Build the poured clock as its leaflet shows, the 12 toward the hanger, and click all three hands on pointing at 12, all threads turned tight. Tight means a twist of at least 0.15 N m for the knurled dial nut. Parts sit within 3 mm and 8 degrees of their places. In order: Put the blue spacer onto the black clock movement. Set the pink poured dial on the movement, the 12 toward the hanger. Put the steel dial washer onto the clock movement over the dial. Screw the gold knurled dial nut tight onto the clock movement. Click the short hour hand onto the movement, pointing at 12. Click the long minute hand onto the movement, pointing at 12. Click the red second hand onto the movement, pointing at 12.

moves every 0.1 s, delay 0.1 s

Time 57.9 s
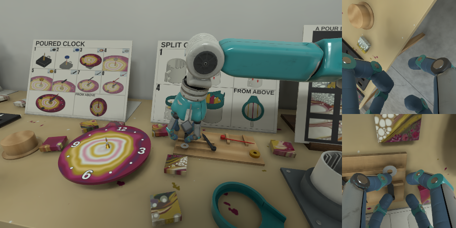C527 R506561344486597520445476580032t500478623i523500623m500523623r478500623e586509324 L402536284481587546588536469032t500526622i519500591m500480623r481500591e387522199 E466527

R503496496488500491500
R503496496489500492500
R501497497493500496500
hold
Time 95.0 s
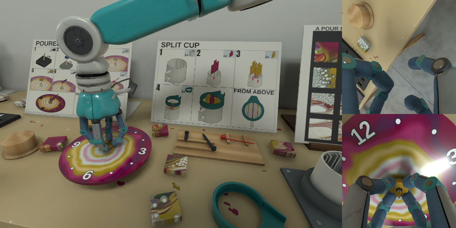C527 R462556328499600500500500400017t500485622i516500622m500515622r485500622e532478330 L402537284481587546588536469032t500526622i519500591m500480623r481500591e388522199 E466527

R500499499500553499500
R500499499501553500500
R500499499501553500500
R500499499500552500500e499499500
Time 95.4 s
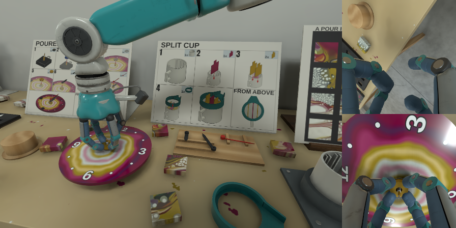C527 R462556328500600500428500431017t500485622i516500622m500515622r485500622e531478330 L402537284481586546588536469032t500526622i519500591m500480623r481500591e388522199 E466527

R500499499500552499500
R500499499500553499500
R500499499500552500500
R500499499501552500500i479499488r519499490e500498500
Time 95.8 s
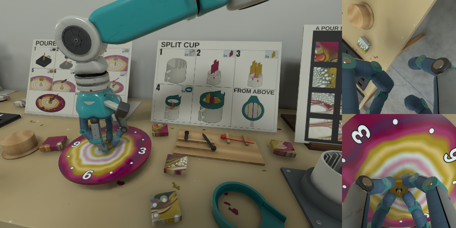C527 R462556328500600500400500503017t500484622i516500622m500515622r485500622e531478330 L402536284481587546588536469032t500526622i519500591m500480623r481500591e387522199 E466527

R500499499501552500500
R500499499500553500500
R500499499500553500500e498500499
R500499499500553499500
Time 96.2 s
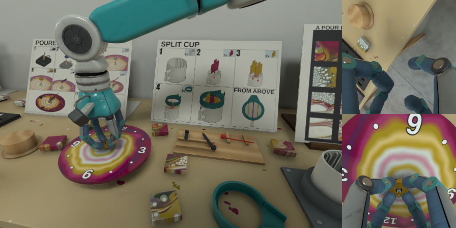C527 R462555328500600500432500573017t500485622i516500622m500515622r485500622e531478330 L402536284481587546588536469032t500526622i519500591m500480623r481500591e387522200 E466527

R500499499500552499500
R501499499500553500500e501499501
R501499499501553500500
R501499499501552499500
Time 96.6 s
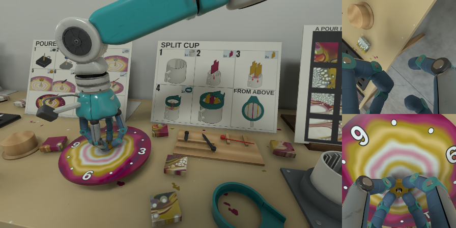C527 R462556328500600500505500600017t500485622i516500622m500516622r484500622e531477330 L402536284481587546588536469032t500526622i519500591m500480623r481500591e388521199 E466527

R500499499500552499500
R501499499500553500500e499499500
R501499499501552500500
R501499500501548499500
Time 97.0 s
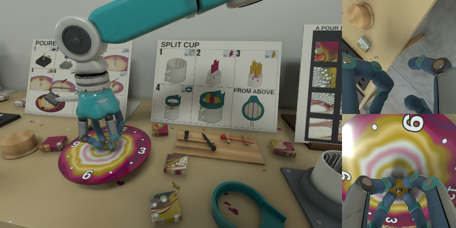C527 R462556328500600500575500566017t500485622i516500622m500516622r485500622e531477330 L402536284481586546588536469032t500526622i519500591m500480623r481500591e387522200 E466527

R501499499500530500500
R501499499500511500500
hold
hold
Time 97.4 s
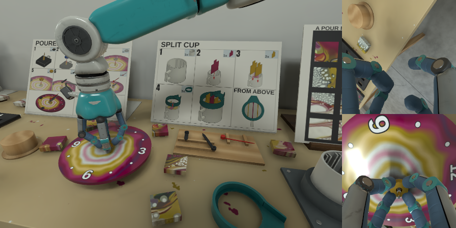C527 R462556328500600500594500535017t500485622i516500622m500516622r485500622e531477330 L402536284481587546588536469032t500526622i519500591m500480623r481500591e387522199 E466527

R500499499500499500500t500507497i489499495m500489495r510499496
R500499499500497500500t500499500i499500500m500499500r501500500
R500499499500493500500t500498500i501500500m500501500r499500500
R500499499500488500500t500497500i502500500m500502500r497500500
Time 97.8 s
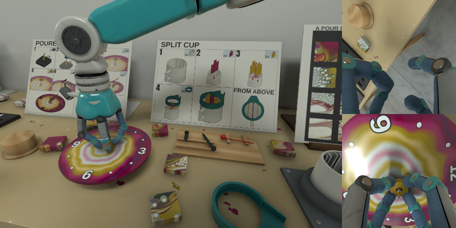C527 R462556328500600500592500538020t500483622i517500623m500517623r484500623e531478330 L402536284481587546588536469032t500526622i519500591m500480623r481500591e387522200 E466527

R500499499500472501500t500497499i503500499m500503499r497500499e500498500
R500498499500455501500t500498500
R501497500500448501500r498500500
R501498499499446500500i501500500
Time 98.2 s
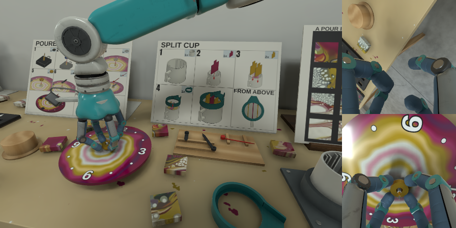C527 R462556327500600500562500578026t500480622i520500622m500520622r481500622e531477330 L402537284481586546588536469032t500526622i519500591m500480623r481500591e388522199 E466527

R500498500500445500500m500501500r498500500e500500500
R499498499500446501500t500499501i501500501m500501501
R500498499499447501500t500498501i502500501m500502501r498500501e500499500
R501498499499447500500
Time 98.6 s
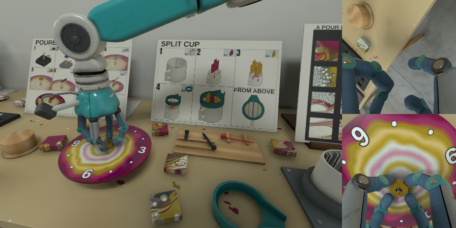C527 R462555327500600500485500599028t500480623i521500623m500521623r479500622e531477330 L403536284481587546588536469032t500526622i519500591m500480623r481500591e388522200 E466527

R501499500500447501500
R500500499500446501500e500500500
R500499500500446501500
R500498499500446500500
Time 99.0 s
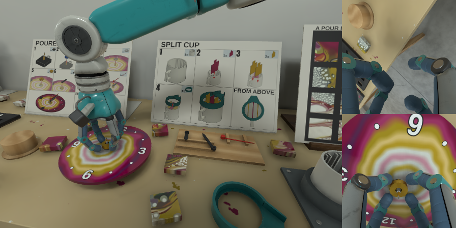C527 R462555327500600500418500557030t500478623i522500623m500522623r478500623e531478330 L402536284481587546588536469032t500526622i519500591m500480623r481500591e387522199 E466527

R501498499500446500500
R501498499500446501500e499499500
R501499500500446501500
R500498500500446500500
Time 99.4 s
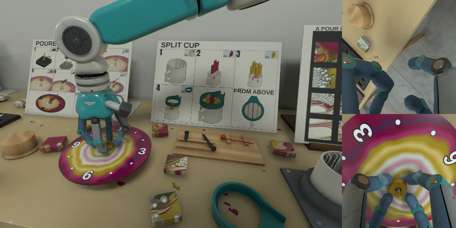C527 R462556327500600500402500478030t500478623i522500623m500522623r478500623e531478330 L402537284481586546588536469032t500526622i519500591m500480623r481500591e388522199 E466527

R500499499499446500500
R500499499499447501500e498499500
R501499499500447501500
R501498499500445501500
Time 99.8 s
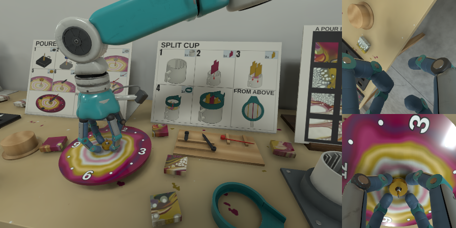C527 R462556327500600500448499414030t500478623i522500623m500522623r478500623e531478330 L402537284481587546588536469032t500526622i519500591m500480623r481500591e388522199 E466527

R501498499500445500500
R500498500500447500500e498499499
R500499499500446501500
R501499499500446501500
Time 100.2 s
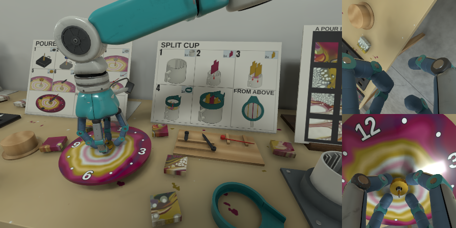C527 R462556327500600500528500404030t500478623i522500623m500522623r478500623e531479330 L402537284481586546588536469032t500526622i519500591m500480623r481500591e388522199 E466527

R501499500500446501500
R500498500499446500500e498498499
R501498499499446500500
R500498499500449501500
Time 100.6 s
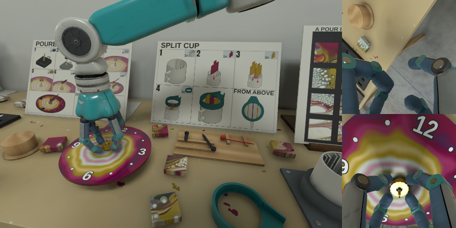C527 R462556327501600499589499455030t500478623i522500623m500522623r478500623e531479330 L402537284481586546588536469032t500526622i519500591m500480623r481500591e388522199 E466527

R501499499500469501500
R501499499500489500500
hold
hold
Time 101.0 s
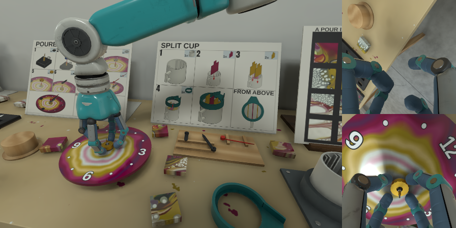C527 R462556327500600500600500492030t500478623i522500623m500522623r478500623e531480330 L402537284481587546588536469032t500526622i519500591m500480623r481500591e388522199 E466527

R500499500t500504500i496500500m500496500r505500500
Rt500505500i495500500m500495500r506500500
Rt500505500r506500500
R501499500500501500500t500505500i495500500m500495500r505500500
R501499500500504500500t500503498i495500497m500495497r506500497
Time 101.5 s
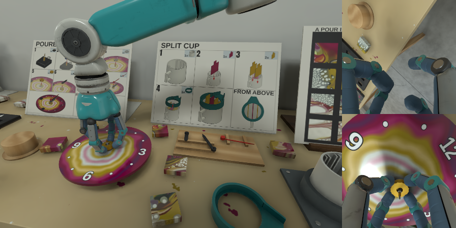C527 R462556328500600500600500492022t500483623i518500623m500519623r482500624e531480330 L402537284481587546588536469032t500526622i519500591m500480623r481500591e388522199 E466527

R501499500500510500500t500509495i486500493m500486493r514500492
R501499499500526500500t500514492i480500488m500479488r522500487e501498501
R500498499501542500500t500514492i479500488m500479488r521500487
R500498499501549499500
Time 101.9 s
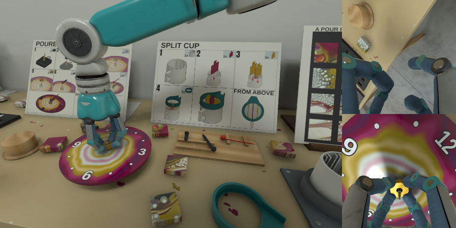C527 R462556328500600499596500471018t500485622i516500622m500516622r485500623e531479330 L402537284481587546588536469032t500526622i519500591m500480623r481500591e388522199 E466527

R500498499500551500500i480500489
R501498499500550500500e500498500
R501498499501551499500r520500488
R500498499501551499500
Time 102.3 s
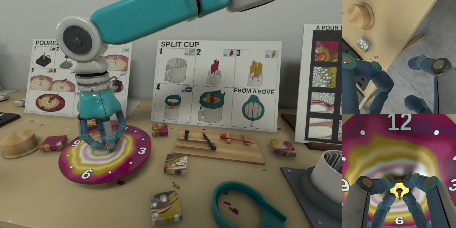C527 R462556328500600499550500414017t500485622i516500622m500516622r485500622e531479330 L402536284481587546588536469032t500526622i519500591m500480623r481500591e387522199 E466527

R500498499500551500500
R500498499500551500500e499498500
R501498499500550499500
R500498499501550499500
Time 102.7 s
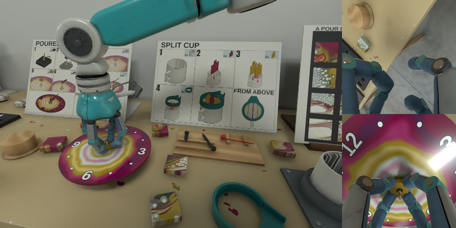C527 R462556328500600500476500403017t500485622i516500622m500516622r485500622e531479330 L402537284481587546588536469032t500526622i519500591m500480623r481500591e388522199 E466527

R500498499501551500500
R500498499500551500500e500499500
R500498499500550499500
R500498499500551499500
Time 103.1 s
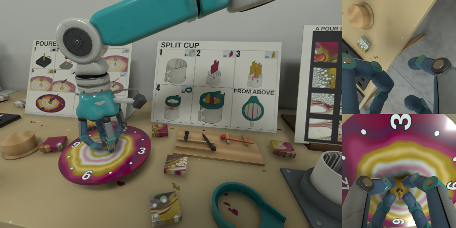C527 R462556328500600500415500447017t500485622i516500622m500516622r485500622e531479330 L402537284481587546588536469032t500526622i519500591m500480623r481500591e387522199 E466527

R500498499501550500500
R501499499501551500500e498498500
R500499499500551500500
R500498499500551500500
